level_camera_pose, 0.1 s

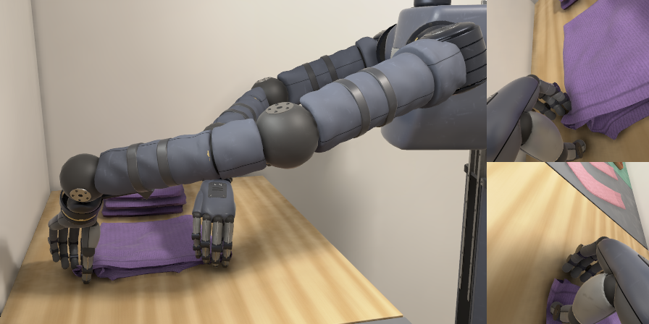R -47 409 981, -7 100 -2, 3 -1 -100, 44, tips 15 17 124, 21 76 125, 4 76 125, -12 76 121, -28 79 109. L -290 409 922, -9 100 -1, 41 3 -91, 44, tips 15 -17 124, 21 -76 125, 4 -76 125, -12 -77 122, -28 -79 109. Base. Camera 1226, 0 23 97, 100 2 0
R488602495493600498503499400044t500500500i500500500m500500500r500500500l500500500 L428602481491600499541503409044t500500500i500500500m500500500r500500500l500500500 B500500500

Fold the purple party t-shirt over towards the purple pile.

R488603495493600498503499400044i500501500 L428603481491600499541503409044m500501500r499500500
